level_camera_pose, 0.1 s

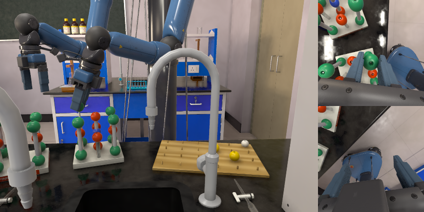R -463 133 846, 0 100 0, -86 0 50, 94. L -267 173 728, -37 93 4, 11 0 99, 32. Base. Camera 1135, 0 24 97, 100 1 0
R384533462500600500414500550094 L433543432463593504511500599032 B500500500

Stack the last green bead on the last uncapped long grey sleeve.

L433547432463593504511500599027
